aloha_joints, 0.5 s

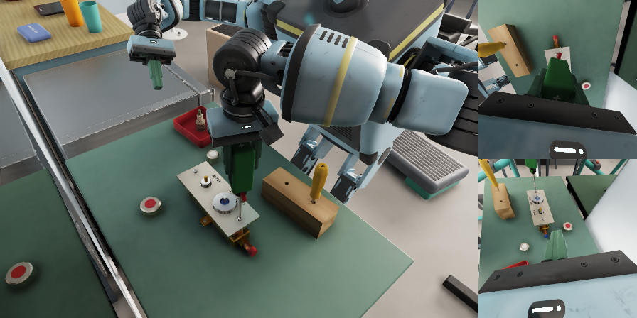R joints 98 72 -63 114 -61 53 -55, 492 -225 1099, 31 77 -55, 94 -15 31, 0. L joints 140 29 -101 93 113 -92 130, 502 135 1104, 0 1 -100, 93 -37 -1, 42. Torso joints 430. Base. Camera 767 456 1517, -45 -56 -69, -79 61 2
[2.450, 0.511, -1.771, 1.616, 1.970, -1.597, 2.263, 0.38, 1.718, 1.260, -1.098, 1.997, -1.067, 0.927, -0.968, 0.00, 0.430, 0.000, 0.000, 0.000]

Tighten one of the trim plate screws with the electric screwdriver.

[2.439, 0.516, -1.775, 1.623, 1.966, -1.585, 2.262, 0.27, 1.720, 1.257, -1.098, 1.994, -1.068, 0.929, -0.967, 0.00, 0.430, 0.000, 0.000, 0.000]
